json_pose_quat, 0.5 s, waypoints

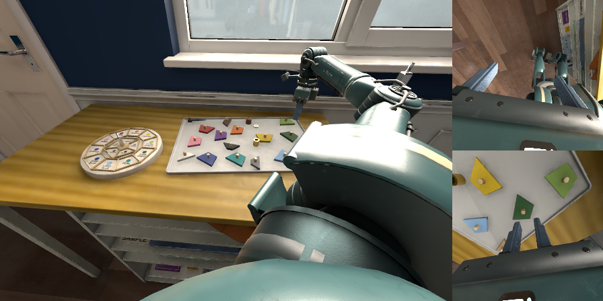R 242 -739 105, 0 1 -100, 13 -99 -1, 25. L 277 311 423, 0 0 -100, 0 -100 0, 110. Base. Head -52 40. Camera 82 -67 447, 47 -60 -64, -79 -61 0
{"right": {"position": [0.242, -0.739, 0.105], "rotation": [0.004, -0.998, -0.066, 0.001], "gripper": 0.025}, "left": {"position": [0.277, 0.311, 0.423], "rotation": [0.000, 1.000, 0.000, 0.000], "gripper": 0.110}, "base": [0.000, 0.000, 0.000], "head": [-0.909, 0.699]}

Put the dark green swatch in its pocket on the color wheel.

{"right": {"position": [0.241, -0.727, 0.057], "rotation": [0.001, -0.998, -0.069, -0.003]}, "left": {"position": [0.276, 0.312, 0.423]}}
